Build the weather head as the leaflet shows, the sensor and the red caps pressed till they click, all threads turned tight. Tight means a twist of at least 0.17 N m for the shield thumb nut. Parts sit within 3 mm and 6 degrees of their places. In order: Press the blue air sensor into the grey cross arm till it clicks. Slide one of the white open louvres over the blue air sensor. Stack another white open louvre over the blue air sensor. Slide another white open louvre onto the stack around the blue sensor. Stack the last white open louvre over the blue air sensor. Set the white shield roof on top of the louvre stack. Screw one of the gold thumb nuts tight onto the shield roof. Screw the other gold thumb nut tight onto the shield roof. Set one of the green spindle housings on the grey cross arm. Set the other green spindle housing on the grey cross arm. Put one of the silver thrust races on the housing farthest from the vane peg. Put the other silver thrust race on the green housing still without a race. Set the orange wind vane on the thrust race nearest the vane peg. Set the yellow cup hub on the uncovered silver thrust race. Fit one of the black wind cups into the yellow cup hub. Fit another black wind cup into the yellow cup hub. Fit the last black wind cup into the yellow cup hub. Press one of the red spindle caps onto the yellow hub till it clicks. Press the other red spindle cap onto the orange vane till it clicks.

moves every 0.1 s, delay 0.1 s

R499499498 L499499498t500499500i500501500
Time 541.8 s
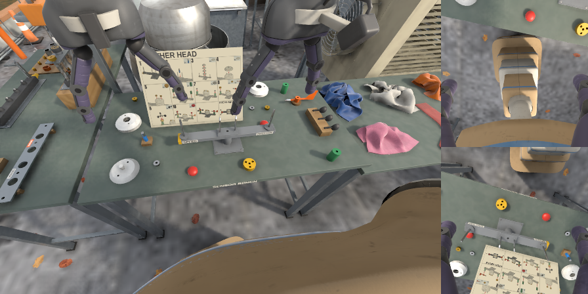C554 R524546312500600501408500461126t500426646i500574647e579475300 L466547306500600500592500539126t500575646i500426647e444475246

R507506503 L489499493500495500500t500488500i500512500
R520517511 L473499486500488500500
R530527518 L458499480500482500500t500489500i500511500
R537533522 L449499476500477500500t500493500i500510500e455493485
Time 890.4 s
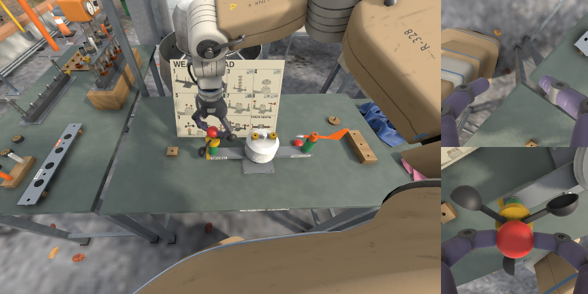C554 R494606341500600500589500455029t500477629i500523628e542515326 L379585261500600500432500573056t500537646i500464646e371505209

hold
R501501500
R501503500t500523485i500467481
R501504500
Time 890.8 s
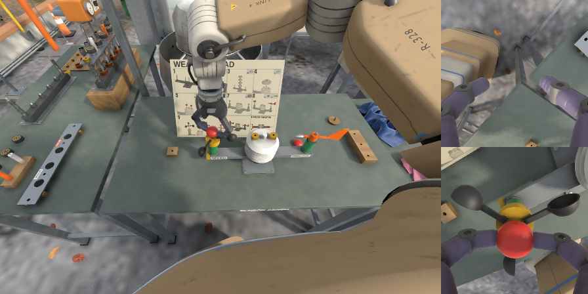C554 R493606342500600500589500455029t500477629i500523628e542515326 L379585261500600500432500573056t500537646i500464646e371505209

R501504500
R502504499
R502505499
R502505499t500521488i500465478
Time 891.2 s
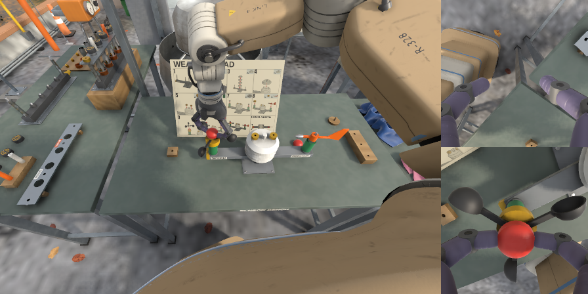C554 R493608342500600500589500455029t500478628i500524629e542517326 L379585261500600500432500573056t500537646i500464646e371505209

R501505499
R502506499
R502507499
R502508499
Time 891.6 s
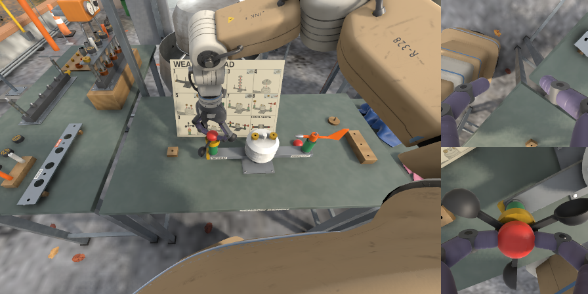C554 R493611342500600500589500455028t500478627i500524629e541519326 L379585261500600500432500573056t500537646i500464646e371505209

R502511499
R502513499
R502514499t500520491i500467481
R502514499
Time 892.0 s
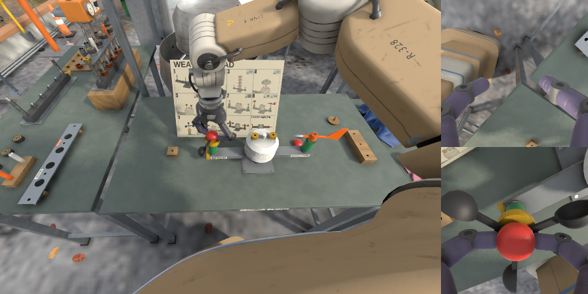C554 R493612343500600500589500455028t500478625i500523626e541520327 L379585262500600500432500573056t500537646i500464646e371505211

Ri500468484
R502507500
R502501500
R502497500
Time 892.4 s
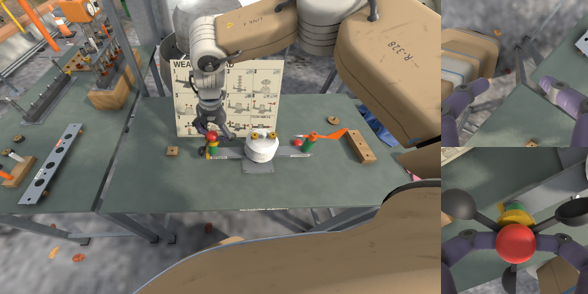C554 R493613343499600500589501455028t500478625i500523624e540520327 L379585262500600500432500573056t500537646i500464646e371505211

R502496500
R502496500t500521489i500467481
hold
hold
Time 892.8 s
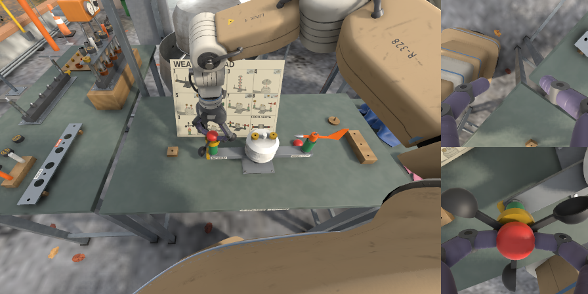C554 R493612342500600500589500455028t500478628i500523628e541519326 L379585262500600500432500573056t500537646i500464646e372505210

R501488500
R501481500
R501481500t500522486i500466476
R502492498
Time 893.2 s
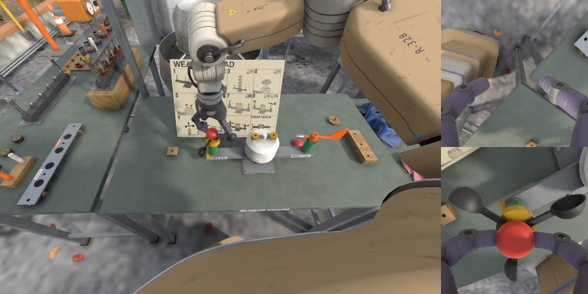C554 R493607342500600500589500455028t500478629i500523629e542517326 L379585261500600500432500573056t500537646i500464646e371505209

hold
hold
R501500499511500494500
R501502498523500487500
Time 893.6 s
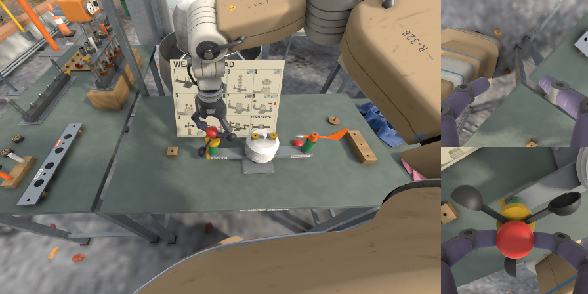C554 R493607342501600502589500455028t500478629i500523629e542516326 L379585261500600500432500573056t500537646i500464646e371505209

R502502497527500485500
R501502498527500486500
R501501499517500491500
R502501500
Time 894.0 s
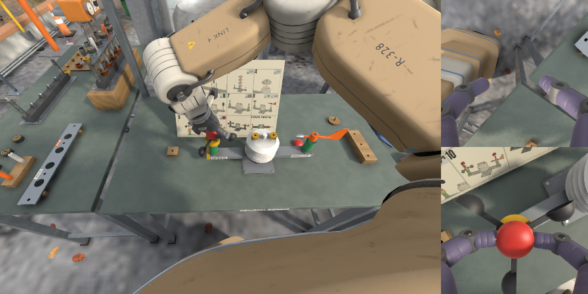C554 R494608342519591538589500455028t500478629i500523629e527515318 L379585261500600500432500573056t500537646i500464646e372505210

R503502501
R502502500
R501501498
hold
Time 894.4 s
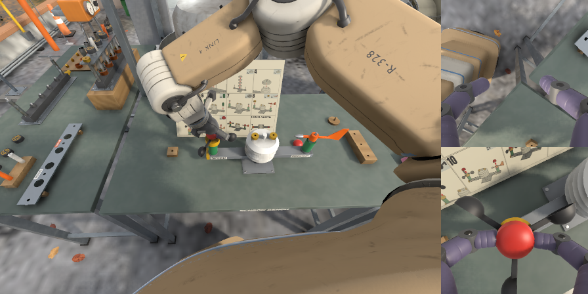C554 R494609343521589540589500455028t500478629i500522629e523516315 L379585261500600500432500573056t500537646i500464646e371505210

R502501498i500467478
hold
R503499500
hold
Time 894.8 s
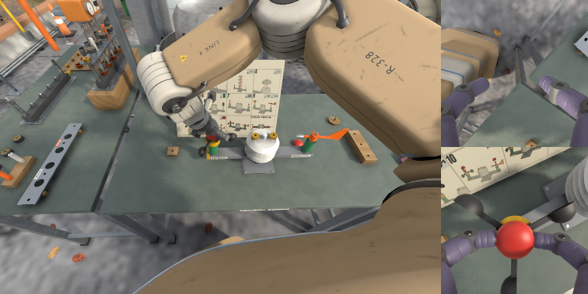C554 R494609343521589540589500455028t500478629i500522629e523517315 L379585261500600500432500573056t500537646i500464646e372505210

R502500500
hold
hold
R502501500
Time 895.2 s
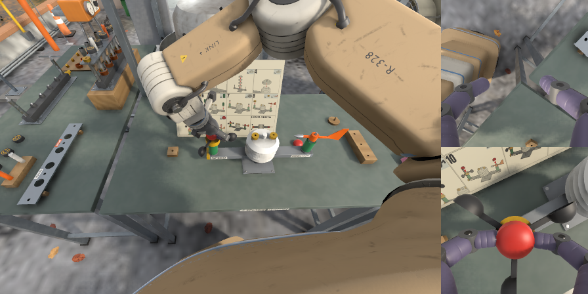C554 R494609343521589540589500455028t500478629i500523629e523517316 L379585262500600500432500573056t500537646i500464646e372505210

hold
hold
hold
R502503499
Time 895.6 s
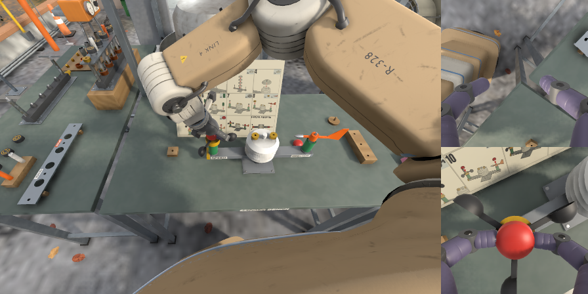C554 R494609343521589540589500455028t500478629i500522628e523517316 L379585262500600500432500573056t500537646i500464646e372505210

R502505499
R502507500
R501508499
R501508499
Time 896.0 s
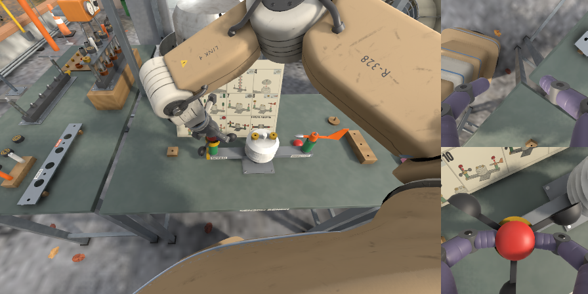C554 R494611343521589540589500455028t500478628i500523628e523518316 L379585262500600500432500573056t500537646i500464646e372505210

R501511498
R501513498
R501514498t500521490i500467481
R501513498
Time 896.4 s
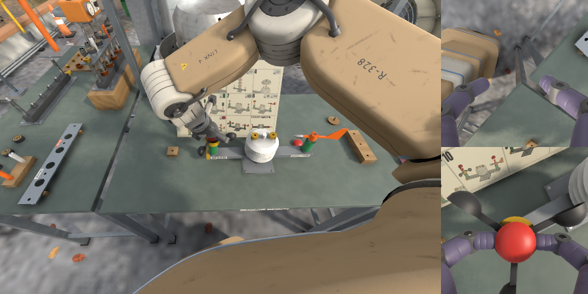C554 R494612344520589541589500455027t500479625i500523625e522520317 L379585262500600500432500573056t500537646i500464646e371505211

Rt500520492i500468484
R501507498
R501502498e496498496
R501499498e496497496
R501497498
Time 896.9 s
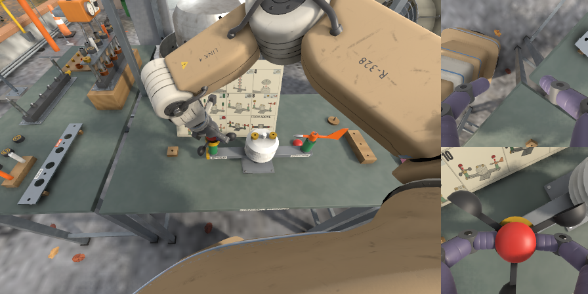C554 R494612343520590540589500455028t500478626i500523626e522518316 L379585262500600500432500573056t500537646i500464646e371505211

R501497498t500521489i500467481
hold
hold
hold
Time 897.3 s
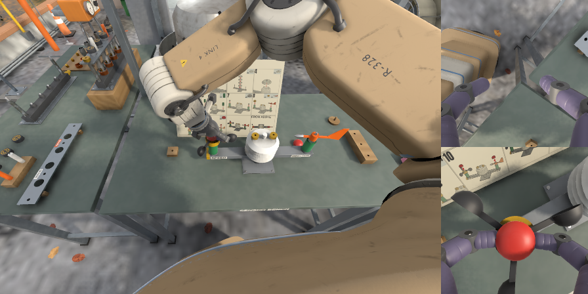C554 R494611343520589540589500455028t500478628i500523628e523517315 L379585262500600500432500573056t500537646i500464646e372505210

R501498499
R501497499
hold
hold
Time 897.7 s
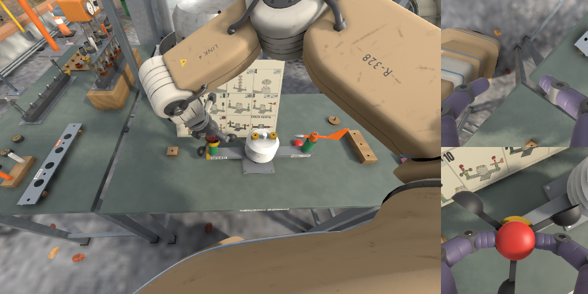C554 R494611343520589540589500455028t500478628i500523628e522517315 L379585261500600500432500573056t500537646i500464646e371505210

R501498499
hold
hold
R502498499
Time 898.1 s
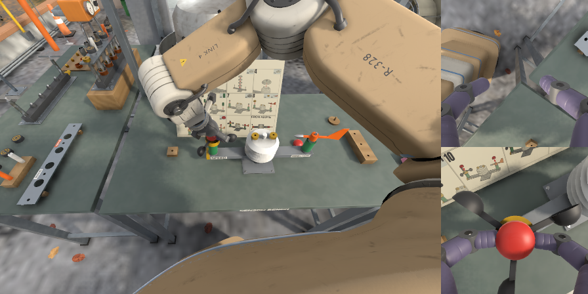C554 R494610343520589540589500455028t500478628i500523628e522517315 L379585261500600500432500573056t500537646i500464646e371505210

hold
hold
R502498500
hold
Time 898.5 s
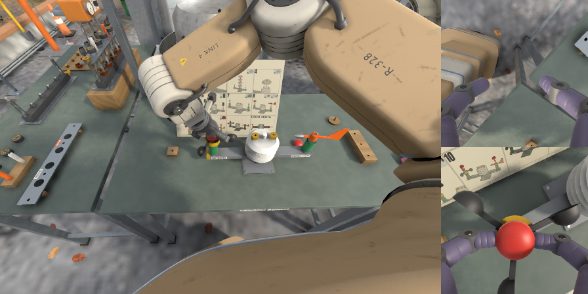C554 R494610342520589540589500455028t500478629i500523628e523517315 L379585261500600500432500573056t500537646i500464646e372505210

R502502499
R502508499
R501513499
R501514498
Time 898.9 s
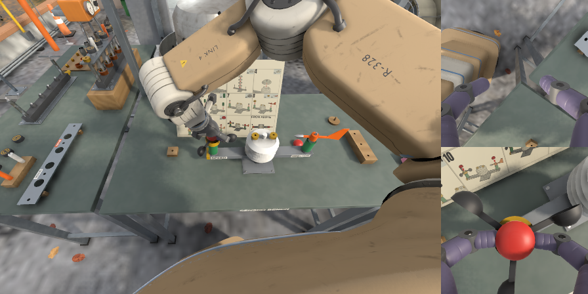C554 R494611343521589540589500455028t500478628i500523628e522518315 L379585261500600500432500573056t500537646i500464646e372505210

R501516498
R501516498
R501516498t500520492i500468484
R501514498
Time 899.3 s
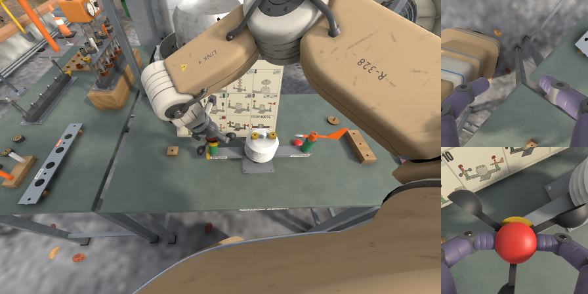C554 R493613344520589541589501455027t500479625i500523624e522519316 L379585262500600500432500573056t500537646i500464646e371505211

R502508497
R502501497
R501498498
R501496498
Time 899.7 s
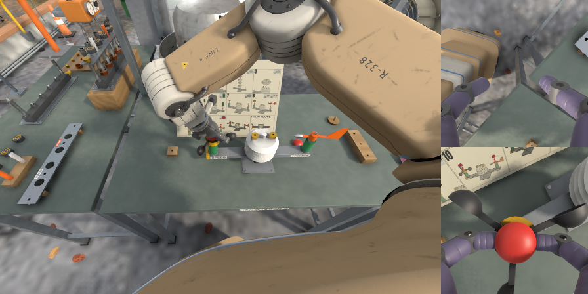C554 R494612343520590540589500455028t500478626i500523625e523518316 L379585262500600500432500573056t500537646i500464646e371505211

Rt500520489i500467481
hold
hold
R502498499
